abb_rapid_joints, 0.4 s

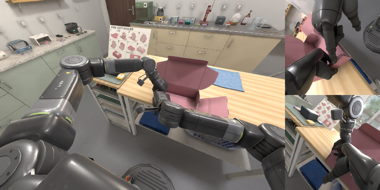R joints 73 12 -85 115 19 -83 80, 425 117 914, 24 19 -95, 89 35 29, 74, tips 15 -12 123, 16 110 122, 6 43 74, -10 41 66, -21 40 59. L joints 93 38 -98 85 109 -58 -56, 523 129 881, 15 14 -98, 6 99 15, 2, tips 18 -33 124, 17 -52 122, 6 -46 64, -10 -44 55, -23 -41 51. Torso joints 264. Base. Head 24 44. Camera 97 35 1353, 61 29 -74, 41 -91 -2
T_ROB_R: MoveAbsJ [72.6,11.8,-85.1,115.4,19.3,-82.7,79.6], vmax, fine, tool0;
T_ROB_R: g_MoveTo 74.2;
T_ROB_R: Set_thumb [14.9,-12.5,122.9];
T_ROB_R: Set_index [15.5,110.2,121.7];
T_ROB_R: Set_middle [6.0,43.1,74.5];
T_ROB_R: Set_ring [-9.8,40.7,66.2];
T_ROB_R: Set_little [-21.1,39.6,59.4];
T_ROB_L: MoveAbsJ [93.0,37.9,-98.4,85.2,108.7,-57.6,-56.3], vmax, fine, tool0;
T_ROB_L: g_MoveTo 1.5;
T_ROB_L: Set_thumb [17.7,-32.7,124.0];
T_ROB_L: Set_index [17.0,-52.2,122.1];
T_ROB_L: Set_middle [5.9,-46.2,63.6];
T_ROB_L: Set_ring [-10.0,-43.7,54.8];
T_ROB_L: Set_little [-22.6,-41.5,50.8];
Set_torso [264.3];
Set_base [0.0,0.0,0.0];
Set_head [24.1,44.0];

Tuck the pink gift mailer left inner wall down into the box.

T_ROB_R: MoveAbsJ [72.2,11.6,-85.1,113.8,21.9,-83.1,79.1], vmax, fine, tool0;
T_ROB_R: g_MoveTo 59.5;
T_ROB_R: Set_thumb [15.0,-11.9,122.9];
T_ROB_R: Set_index [11.7,91.2,126.7];
T_ROB_R: Set_middle [6.0,43.2,74.6];
T_ROB_R: Set_little [-20.8,39.6,59.5];
T_ROB_L: MoveAbsJ [92.5,38.3,-98.2,85.4,109.0,-57.0,-56.6], vmax, fine, tool0;
T_ROB_L: g_MoveTo 0.2;
T_ROB_L: Set_thumb [19.0,-53.5,116.0];
T_ROB_L: Set_index [18.0,-45.6,119.2];
T_ROB_L: Set_middle [6.0,-44.8,63.4];
T_ROB_L: Set_ring [-10.0,-42.7,56.3];
T_ROB_L: Set_little [-22.2,-41.5,50.7];
